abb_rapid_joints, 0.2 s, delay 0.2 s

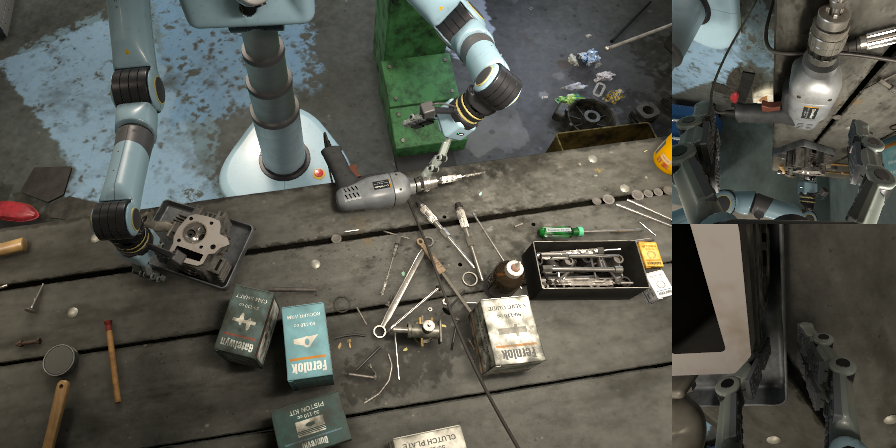R joints 58 -3 45 -2 -100 113, 651 -214 19, 0 -1 -100, 93 -36 0, 26. L joints 25 48 96 85 -108 118, 447 365 123, 1 -55 -83, 99 14 -8, 104. Torso joints 396. Camera 1063 175 1019, -45 0 -90, 5 100 -2
T_ROB_R: MoveAbsJ [58.4,-2.8,44.6,-2.1,-99.8,112.9], vmax, fine, tool0;
T_ROB_R: g_MoveTo 26.0;
T_ROB_L: MoveAbsJ [25.2,47.6,96.2,84.9,-108.1,118.2], vmax, fine, tool0;
T_ROB_L: g_MoveTo 104.0;
Set_torso [395.6];

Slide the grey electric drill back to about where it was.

T_ROB_R: MoveAbsJ [58.4,-2.8,44.8,-2.2,-99.8,112.9], vmax, fine, tool0;
T_ROB_R: g_MoveTo 0.0;
